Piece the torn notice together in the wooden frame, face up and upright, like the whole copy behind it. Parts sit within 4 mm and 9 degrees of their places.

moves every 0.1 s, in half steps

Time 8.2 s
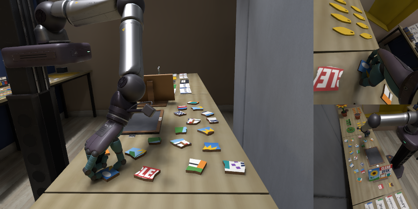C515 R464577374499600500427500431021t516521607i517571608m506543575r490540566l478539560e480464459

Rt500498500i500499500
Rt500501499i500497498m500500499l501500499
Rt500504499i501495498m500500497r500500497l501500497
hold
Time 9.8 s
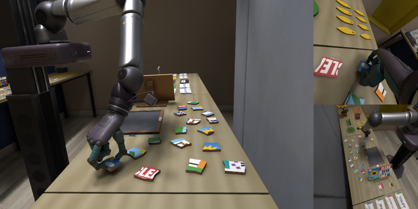C515 R466572381500600500437500423021t516521607i517570608m506544563r490541557l478541551e481458464

R533474640500424500500m500501499r499501499l500501499
R539486658500414500500
R540492664500410500500
R541496667500410498500
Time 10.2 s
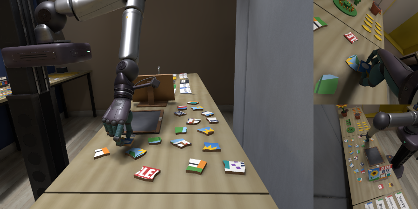C515 R473569407499600500482500402021t516521607i517570608m506545563r490542556l478542551e483448485

R539500666500410498500e481490641
R539500666500410498500
R539500666500410500500
R539500666502410500500
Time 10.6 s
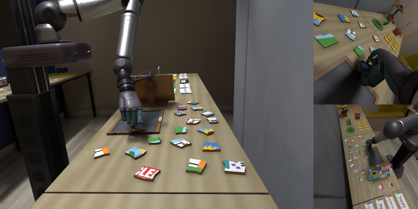C515 R480569436500600499535499406021t516521607i517570608m506545562r490542556l478542551e478448510

R540500664502410500500e446508627
R540500664502410500500
R540500664502410498500
R538500662502412498500e436502595
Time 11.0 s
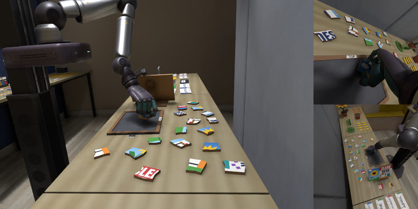C515 R487569464499600499578500437021t516521607i517570608m506545562r490542556l478542551e468449531

R539500658502414498500e437502582
R535502641500422500500e445504564
R528508617500436500500e460504544
R521512582502454500500e476508527
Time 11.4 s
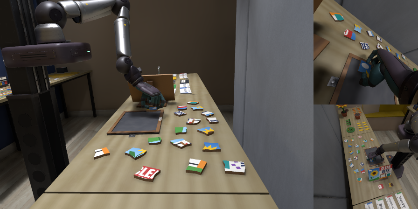C515 R493570488500600499597500476021t516521607i517570608m506545562r490542556l478542551e458449544

R512512550502472498500e489510514
R505508524502486498500
hold
hold
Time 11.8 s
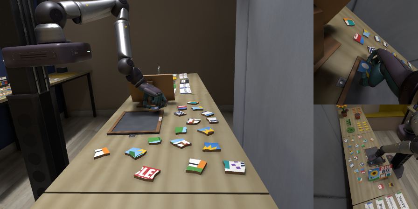C515 R494571493500600500599500485021t516521607i517570608m506545562r490542556l478542551e457450545

R498500498500500500500
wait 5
R498498498
hold
hold
R499510494500504500500
R500520492500506500500
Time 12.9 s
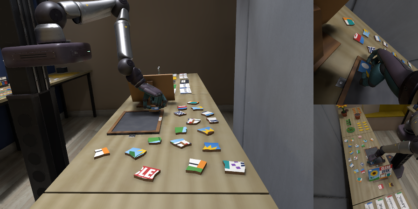C515 R494572492500600500599500484021t516521607i517570608m506545562r490542556l478542551e457450545

R503522495500506500500
R506514499
hold
Rt500505498i501493498r500501500
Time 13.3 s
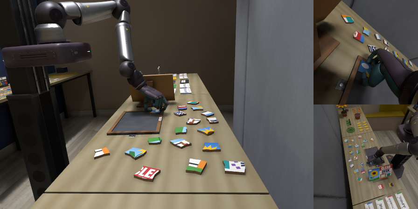C515 R495575492500600500598500482021t516521607i517570608m506545562r490542556l478542551e458453545

Rt500502499i500498499
Rt500499500i500501500r500499500
R498500500t500496500i500503500r500499500
hold
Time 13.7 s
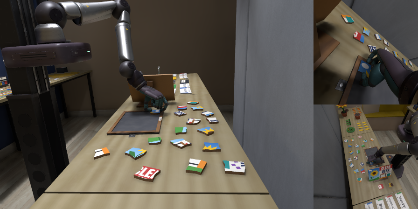C515 R495575492500600500598500482025t516519607i517572608m506545562r490542556l478542551e458453545

Rt500499500i500503500m500499504r500500503l500499503
Rm500498507r500499503
Rt500502499m500498507r500499507l501498506
Rm500500507l501499503
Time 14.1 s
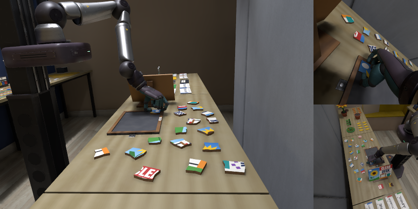C515 R495575492500600500598500482024t517519607i517574608m506543570r490541561l478540555e458453545

Rl501498503
Rm500500503r500500502l501499503
Rm500500502r500500502
Rr500500502
R501492496
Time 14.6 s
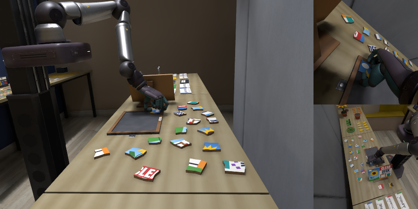C515 R495575492500600500598500482024t516520606i517574608m506544574r490540565l479539559e458453545

R502478492l500500501
R510468472t499493504i499507503
R526466438e536476455
R542474403
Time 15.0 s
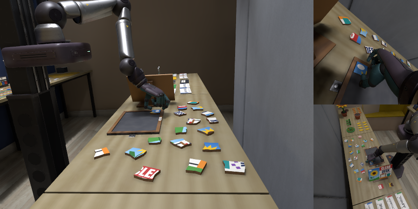C515 R497571488500600500598500482032t516515609i516579611m506544574r490541566l479539560e460449542

R556484373i499502501
R562492358e579510382
R565496352
R565498352
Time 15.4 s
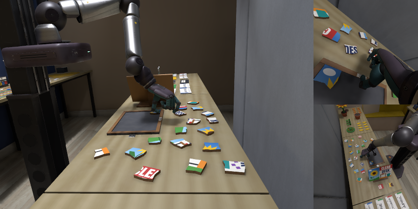C515 R508569466499600500598500482035t516513610i515581612m506544574r490541566l479539560e473450523

R565498352e553516370
R565498352e543516370
R565498352e534522374
R565498352e525528376
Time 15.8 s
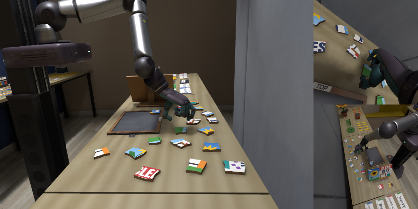C515 R519569441499600500598501482035t516513610i515581612m506544574r490541566l479539560e482453500

R565498352
R565498354500502498500
R562498358e502542380
R554504373
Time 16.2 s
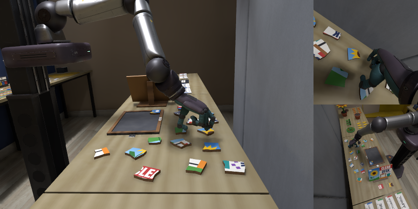C515 R531569416500600501598501482035t516513610i515581612m506544574r490541566l479539560e484458479

R545516395
R532522427
R520518457
R509510479
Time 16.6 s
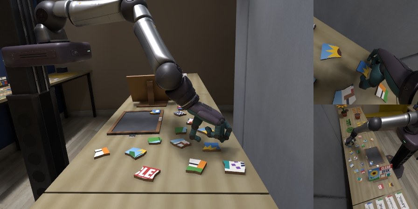C515 R537572401500600501598501482035t516513610i515581612m506544574r490541566l479539560e482466466

hold
R500500498
hold
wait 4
R497498503
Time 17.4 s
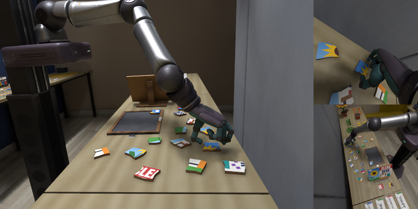C515 R538573400500600500598500482035t516513610i515581612m506544574r490541566l479539560e482467465

hold
hold
hold
R501502504
R501508506500498500500
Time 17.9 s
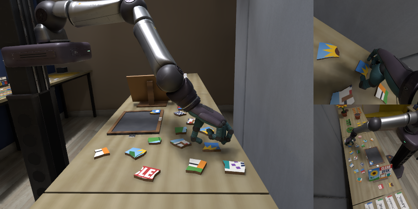C515 R538573400500600500598500482035t516513610i515581612m506544574r490541566l479539560e482467465

R500516508
R499518504t500505496i501495496
R500516502
R500510500t501504497i501496497
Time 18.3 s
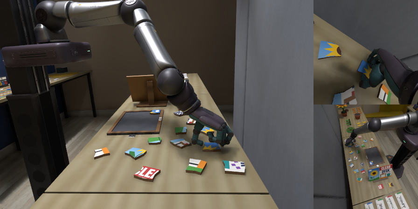C515 R538576401500600500598500482029t516516607i516577608m506544574r490541566l479539560e482469465

Rt501505499i501497499
Rt501505500i501495500
Ri500495500
Ri500495500
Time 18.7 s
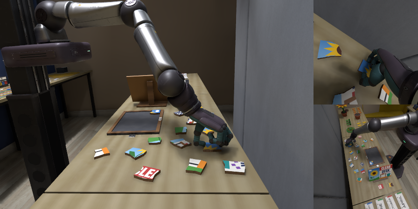C515 R538577401500600500598500482022t517521607i517573608m506544574r490541566l479539560e482469464

Rt500498500i500499500
Rt500501499i501497499m500500499r500500499l500501499
R495492503t500504499i501495498m500500497r500500497l501500497
R494478507500504500500t500507498i501493497
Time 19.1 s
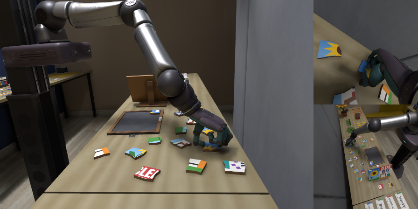C515 R538577401500600500598500482022t517520607i517572608m506544573r490541565l479539558e482469465

R484466527498514500500m500500497r500500497l501500497
R466458560498532500500t500508498i501491498m500500497r500500497l501500497
R444464596500550500500m500500497e512428625
R428474625500564500500m500500497r500500497l500500498e502434658
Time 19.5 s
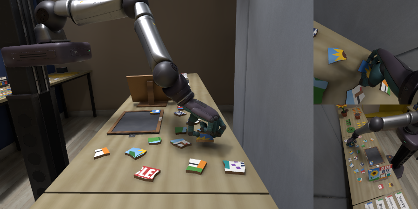C515 R534570409501600500595499468022t517520607i517571608m506544569r490540561l480539555e484460476

R416486639500572500500e488448676
R411494646500576502500i501492496m500500497r500501497l500501498e473460680
R409498646502576502500e458466673
R409500646502578502500m500500497r500501498l500501498
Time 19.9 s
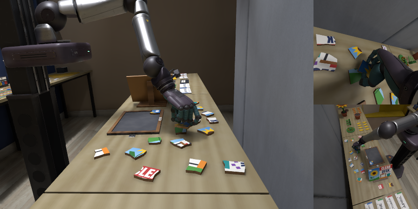C515 R522569430501600500576499435022t517520607i517571608m506544566r490541558l479540553e480452507

R411500644500578502500
R411500644500578502500m500501498r500501499l500501499
R414502643500576502500
R414502639500574500500
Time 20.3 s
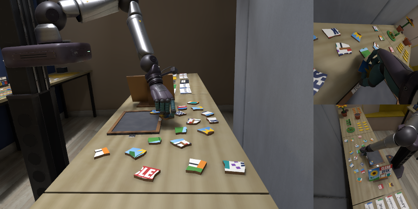C515 R505569458500600500535500406023t517520607i517571608m506545563r490542557l478541551e469447530

R424504625500566500500r499501499l500501500
R436508605502556500500
R455512576502540502500
R474512545502526502500
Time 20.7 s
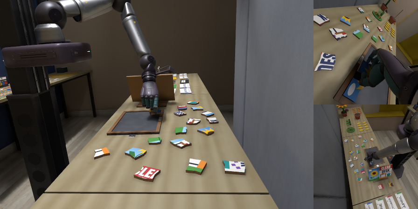C515 R494570477501600500501500400023t517520607i517571608m506545563r490543556l478542551e459444541

R487510522
hold
hold
hold
hold
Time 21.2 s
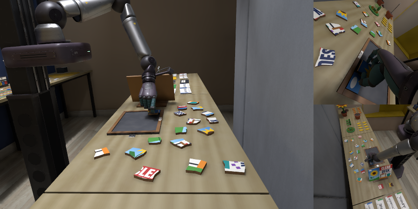C515 R492571480500600500496500400023t517520607i517571608m506545563r490543556l478542551e459445542

hold
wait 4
R501508496
R501518496
R504518501
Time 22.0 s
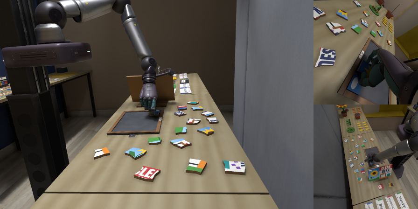C515 R493573479500600500496500400023t517520607i517571608m506545563r490543556l478542551e459446542

R505510507
R505504507
R501502504t500506498i501494498
Rt500502499i500498499
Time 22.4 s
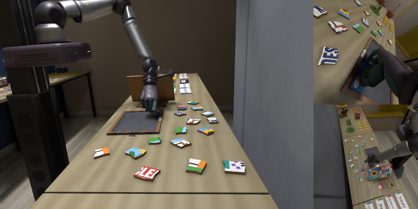C515 R493574480500600500496500400023t517520607i517571608m506545563r490543556l478542551e459448542

Rt500499500i500501500
Rt499497500i500503500
hold
Rt500499500i500503500m500499504r500498502l500499501
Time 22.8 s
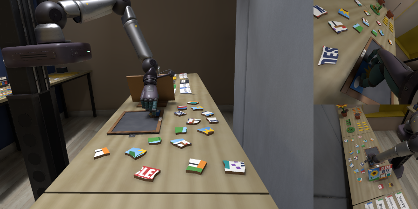C515 R493574480500600500496500400027t516518607i517574608m506545563r490543556l478542551e459448542

Rm500500506r501497504l500500503
Rm500500506r500498506l500499504
Rt500501499m500500506l501497504
Rm500499505r500499503l501498505
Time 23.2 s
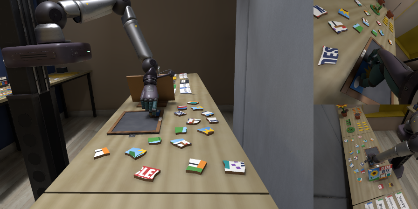C515 R493574480500600500496500400026t516519607i517575608m506544571r490540562l478539556e459448542

Rr500500502
Rm500500502r500500502
Rr500500502l500500502
R500492500500498498500r500500502
R502478500500496498500e497478497
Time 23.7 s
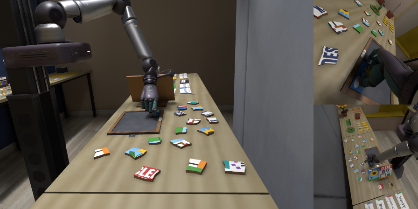C515 R494574480500600500496500400026t516519606i517575608m506544574r490539565l478539560e459448542

R512470509501480496500t499492507i499508506r500501501
R528470521502454492500
R546480535503426488500
R560488546503406484500i499501501
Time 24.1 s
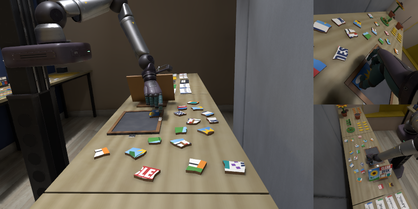C515 R498570483503600501518501402037t515512613i516583614m506544574r490540566l478539560e455444545

R567494549506394483500
R572498553510388482500
R572498553514386485500e492572519
R574498553515386487500e517572496
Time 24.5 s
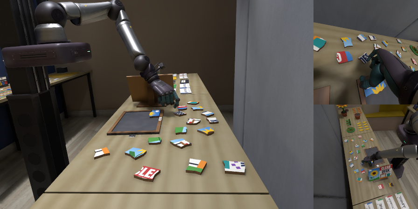C515 R512569494509599512578500438037t515511613i515583614m506544574r490540566l478539560e450452552

R572498555517386489500e541566472
R570500552518390492500e560560450
R562504544517400496500e567552439
R552512536515418497500
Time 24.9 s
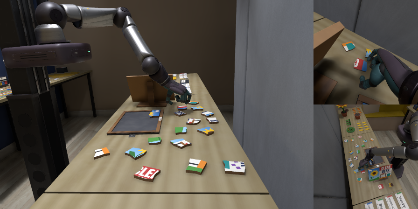C515 R524569503501597525600500496037t515511613i515583614m506544574r490540566l478539560e458462546

R536516524513440499500
R522516513508464500500
R509510504504482499500e514524481
R504504501
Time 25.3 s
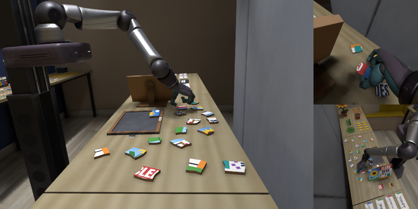C515 R528572506495596529598500518037t515511613i515583614m506544574r490540566l478539560e464468539

R500500500
hold
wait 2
R498504498
R497512497502500500500
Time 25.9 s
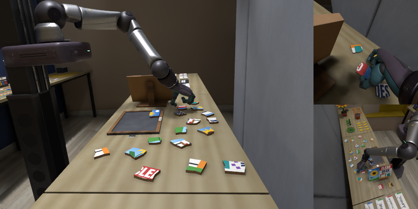C515 R528573506495596529598500518037t515511613i515583614m506544574r490540566l478539560e464469539

R497520497
R496522499t500504495i501495493
R498520500t501505494
R496514499i501496495
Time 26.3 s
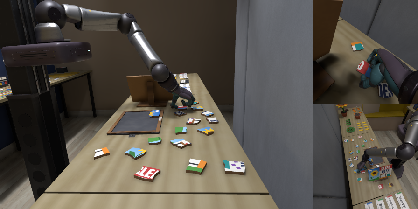C515 R527576506495595529598500518030t516515608i516578608m506544574r490540566l478539560e465471537

R498506498t501503497i501496499
Rt501504498i501495500
Rt500505499i500495500
Rt500505500i500495500
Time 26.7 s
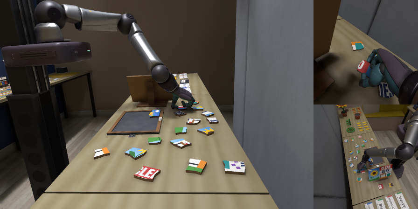C515 R527577506495595530598500518025t516518606i516574608m506544574r490540566l478539560e465472537

Rt500501500i500498500l501500499
Rt500504499i501496499m500500498r500500498l501500498
R496492499m500500497r500500497l501500497
R497480497500504500500t500505499m500500497r500500497
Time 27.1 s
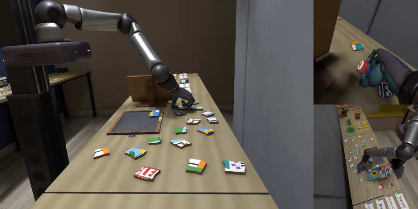C515 R527576506495595530598500518025t516519607i517573608m506544572r490540564l479539558e465471537

R490466492500520500500i500495499m500500497r500500497l500500497e485470523
R480458479500548500500t500506499i500494498m500500497r500500497e474454535
R468462468500576500500m500500497r500500497l500500498e461442547
R460472460500598500500t500507498i501493497m500500497r500500497l500501498e452440551
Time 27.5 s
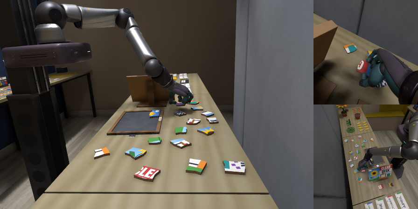C515 R525570503504595530599500488025t516519607i516573608m506544568r490540560l479539555e462465542

R453486455500610502500e448446550
R449494452500616502500i501492498m500500497r500501498l501501498e447458546
R449496452500618502500e450462540
R449500452500620500500t501508498m500500497r500501498l500501498
